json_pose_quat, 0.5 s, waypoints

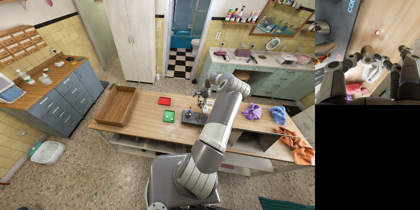R 678 -321 130, -1 0 -100, 99 10 -1, 35, tips 0 -30 175, 30 94 177, 0 28 178, -30 94 176. Base. Camera 17 151 925, 63 -4 -77, -7 -100 0
{"arm": {"position": [0.678, -0.321, 0.130], "rotation": [0.006, -0.669, -0.743, 0.002], "gripper": 0.035, "thumb": [0.000, -0.030, 0.175], "index": [0.030, 0.094, 0.177], "middle": [0.000, 0.028, 0.178], "ring": [-0.030, 0.094, 0.176]}, "base": [0.000, 0.000, 0.000]}

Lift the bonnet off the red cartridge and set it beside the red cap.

{"arm": {"position": [0.695, -0.317, 0.054], "rotation": [0.000, -0.669, -0.744, 0.000], "gripper": 0.021, "thumb": [0.000, -0.017, 0.172], "middle": [0.000, 0.007, 0.171]}}
